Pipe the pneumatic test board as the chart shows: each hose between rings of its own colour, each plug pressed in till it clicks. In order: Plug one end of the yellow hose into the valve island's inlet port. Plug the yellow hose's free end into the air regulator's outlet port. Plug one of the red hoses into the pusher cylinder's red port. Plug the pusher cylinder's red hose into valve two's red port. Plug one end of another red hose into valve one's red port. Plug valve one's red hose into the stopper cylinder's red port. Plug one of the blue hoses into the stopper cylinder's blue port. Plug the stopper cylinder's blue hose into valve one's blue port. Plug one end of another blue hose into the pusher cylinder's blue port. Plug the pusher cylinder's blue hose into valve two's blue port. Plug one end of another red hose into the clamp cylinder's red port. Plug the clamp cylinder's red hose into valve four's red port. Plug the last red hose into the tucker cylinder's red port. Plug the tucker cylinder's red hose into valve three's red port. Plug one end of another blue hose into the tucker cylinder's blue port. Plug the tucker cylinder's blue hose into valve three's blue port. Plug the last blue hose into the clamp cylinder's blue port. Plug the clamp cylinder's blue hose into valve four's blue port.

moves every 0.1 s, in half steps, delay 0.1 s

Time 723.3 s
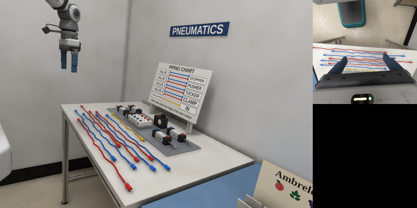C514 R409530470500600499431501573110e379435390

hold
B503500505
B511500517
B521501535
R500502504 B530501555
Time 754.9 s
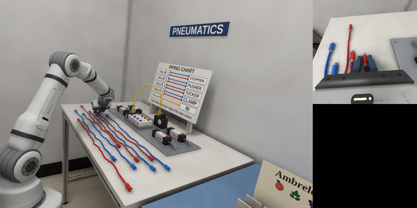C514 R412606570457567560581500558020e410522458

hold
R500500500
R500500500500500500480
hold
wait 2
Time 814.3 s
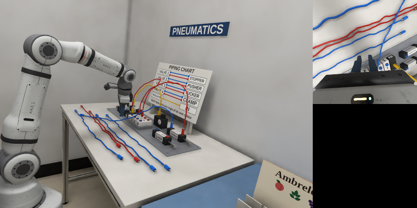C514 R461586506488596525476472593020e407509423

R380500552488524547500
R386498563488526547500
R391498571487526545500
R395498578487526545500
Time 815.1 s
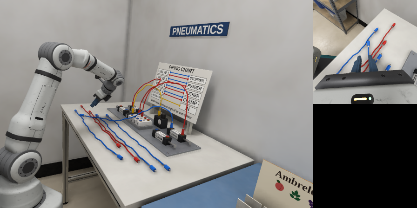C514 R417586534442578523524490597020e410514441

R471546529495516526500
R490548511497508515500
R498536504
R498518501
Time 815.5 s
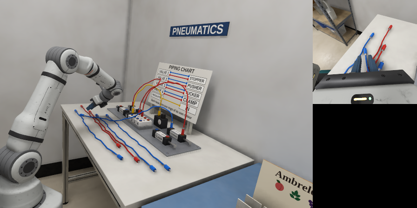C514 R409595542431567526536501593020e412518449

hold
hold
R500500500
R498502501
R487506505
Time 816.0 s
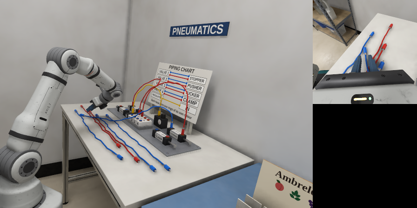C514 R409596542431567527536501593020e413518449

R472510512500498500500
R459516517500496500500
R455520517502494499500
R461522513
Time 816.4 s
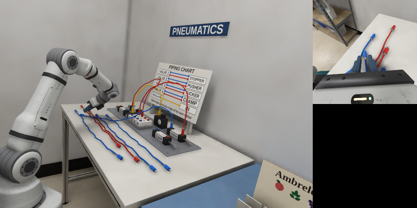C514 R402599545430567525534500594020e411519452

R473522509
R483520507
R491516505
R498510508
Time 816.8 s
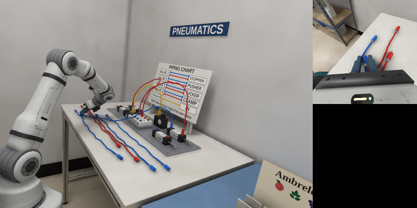C514 R397603547430567525533500594020e410520455

R503502512
R505500516
R505500516
R502502508
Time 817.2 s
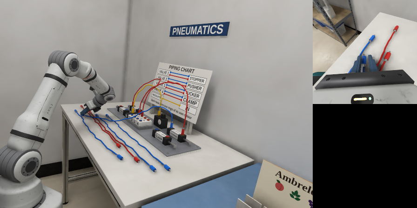C514 R397605549430567525533500594020e410521457

R499504498
R499508494
R501510497
R500506500
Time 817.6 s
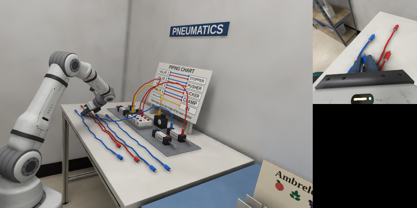C514 R397606550430567525533500594020e411522458

hold
R499500498
hold
hold
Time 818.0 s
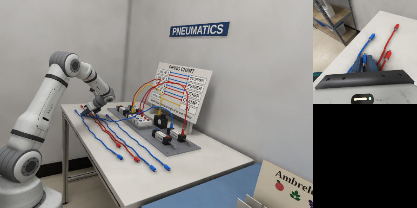C514 R397607549430567525533500594020e411522458

hold
R500500500500500500480
hold
hold
hold
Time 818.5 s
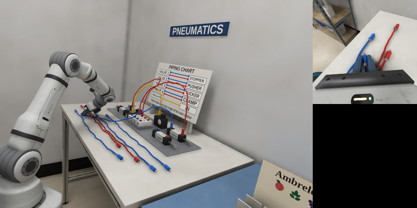C514 R397607549430567525533500594014e411522458

R500494500
R504474500499500498500
R509450499499498494500
R523432496501492478500
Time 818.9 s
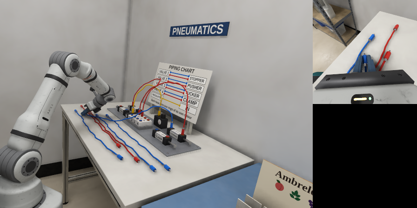C514 R398604550430567525533500594013e410522457

R535422493503484461500
R540416493502482452500
R541418494501482451500
R544418495501482451500
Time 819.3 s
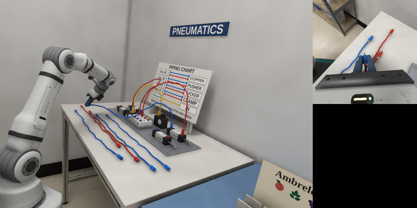C514 R404588548447582519523492597013e407518451

R544418495502482452500
R544418495502482452500
R543418493502482452500
R543418493504482451500
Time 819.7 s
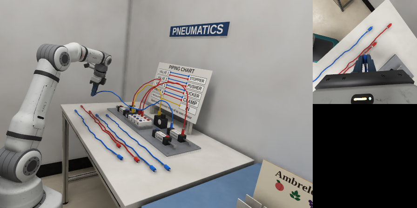C514 R413573547473595515508486599013e403516448

R543418493503482450500
R544418495501484451500
R544418495502484452500
R544418495502482452500
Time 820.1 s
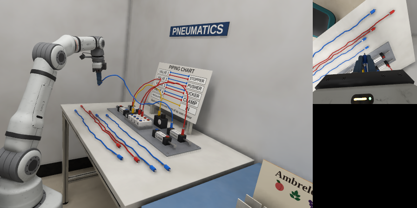C514 R424552546511598515487486598013e400515448

R544418495501482451500
R548420495503482450500
R556426493504484451500
R572448488503486459500
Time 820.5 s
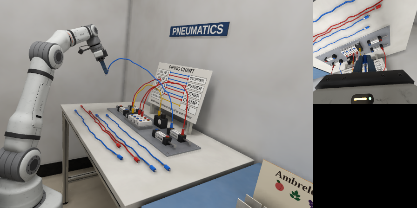C514 R432536545539590519472492596013e397514446

R585482487501488469500
R584534485502494483500
R570580484
R556606485
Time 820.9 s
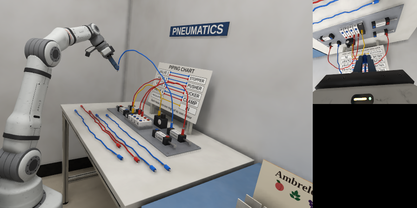C514 R450531542560576525461500592013e398512439

R550614487
R546616487
R546616487
R545614490500500500500
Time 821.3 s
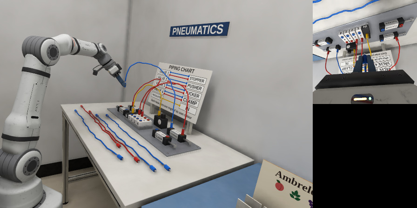C514 R460551539560576526461500592013e400511434

R544608495
R539590503
R532570507
R521548508
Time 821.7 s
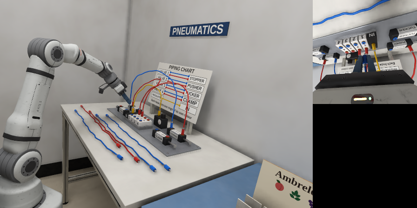C514 R471578538560576526461500592013e404512437

R515532505
R506514503
R501504502
hold
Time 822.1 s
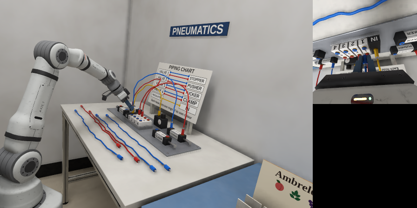C514 R475585539560576525461500592013e406513441

hold
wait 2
R502506499
R502514499
R502516499
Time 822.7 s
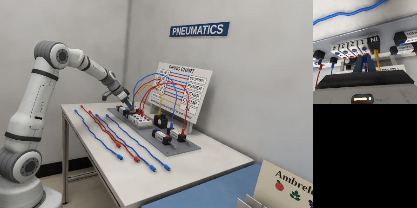C514 R475586539560576526461500592013e406513441

R501514497
R501514497
R500514500
R500518500
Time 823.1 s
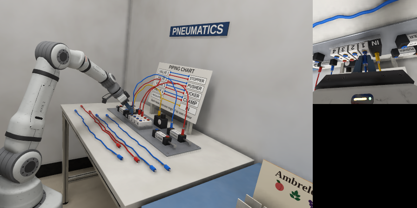C514 R475589539560576526460500592013e407514442

R500526500
R500532500
R500536500
hold
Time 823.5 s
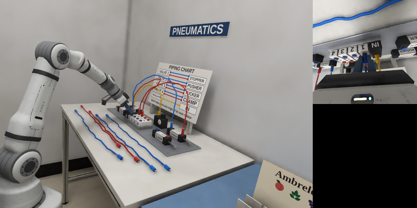C514 R475592539561574527460500592013e407514443

hold
R500518500
R500510500
R500504500
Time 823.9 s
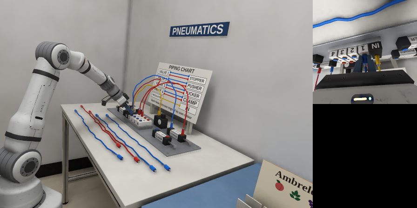C514 R475592539561574527460500592013e407514443

R500498500
hold
R499498498500500500500
hold
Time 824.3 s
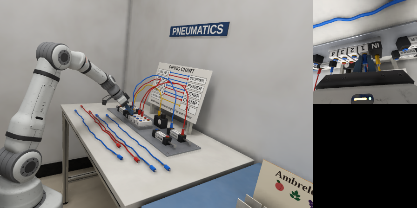C514 R475592539560576526461500592013e407514443

hold
R499498498500500500510
R499498498500500500507
hold
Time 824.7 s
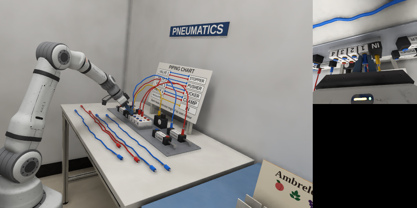C514 R475592539560575526460500592019e407514443

R500500500
R497498499
R487488494
R471478487501502502500
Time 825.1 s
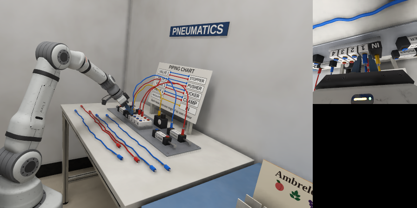C514 R475592539560576526460500592020e407514443

R462472483503508510500
R462474483506514522500
R465478488509520532500
R468484493511526538500
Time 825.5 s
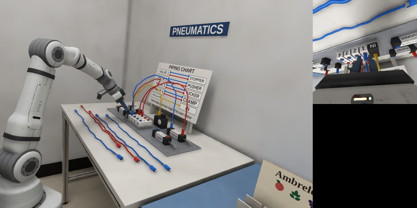C514 R466586535554581524468493594020e404512438

R469490499512528540500
R471494506513528541500
R468498509513528541500
R469500514510526541500
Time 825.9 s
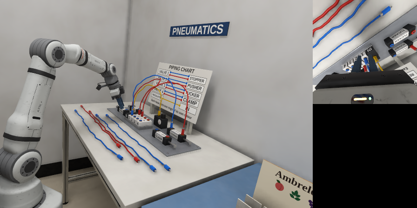C514 R461584535536590523490479597020e405512437

R470502516510526541500
R471502517513528541500
R472502516513528541500
R472502516513526541500
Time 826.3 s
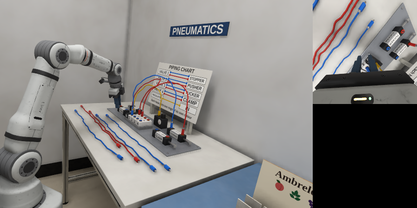C514 R453584539510596528521471593020e407513439

R471502517512526540500
R472502516512528540500
R473504518513528541500
R473506518514526540500
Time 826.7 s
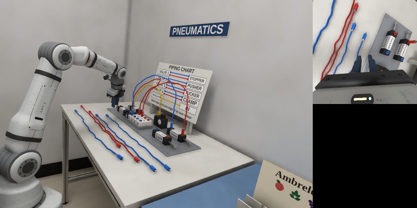C514 R447585543488592537549473583020e410514441

R473506518513526539500
R474510515512528540500
R480516514513528541500
R486524511513528541500
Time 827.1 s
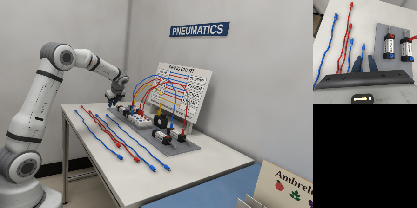C514 R442586546473583548569482570020e412514440

R491528505511526538500
R498532501510522533500
R500532500508514521500
R500530500
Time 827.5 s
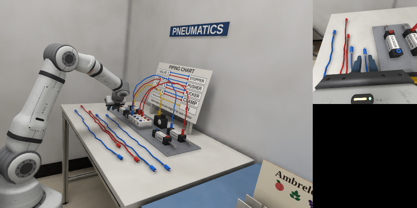C514 R440594548461568562585500553020e415515441

R500516500
R500506500
hold
hold
R490506511500498500500
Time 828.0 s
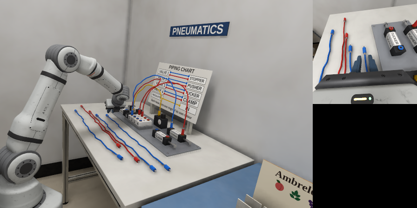C514 R440597548461567563585500552020e416516442

R480512526500496500500
R474522539499494498500
R472526542500494500500
R475530536
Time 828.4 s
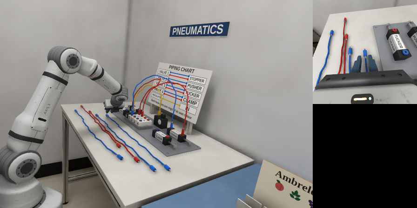C514 R436599553460567562584500555020e416517446

R484528524
R491522512
R495520508
hold
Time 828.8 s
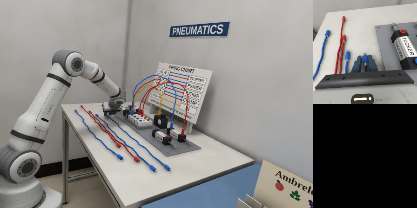C514 R432605559458567562583500556020e417520451

hold
hold
R500500500500500500480
hold
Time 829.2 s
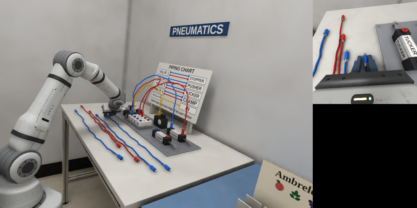C514 R432607559458567562583500556020e417521452

hold
hold
R500496500499500498500
R500476500498498497500
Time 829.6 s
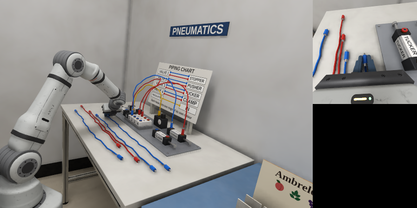C514 R432607559458567562583500556013e417521452

R497454499498494492500
R497442499492486479500
R500442500487478466500
R506444503485476458500
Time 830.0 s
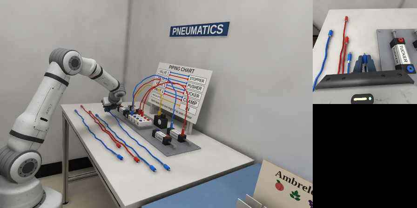C514 R432597559462574555578494562013e415519450

R516448507485474458500
R528456516485474458500
R540468525485476458500
R545478529485476458500
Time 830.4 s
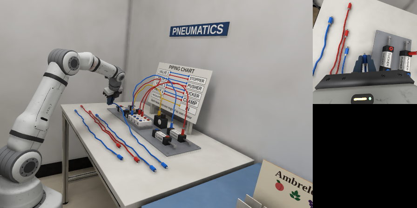C514 R437587562479589540560480577013e412520452

R548484530485474458500
R550488529485474458500
R550492529484474456500
R551492531484476456500
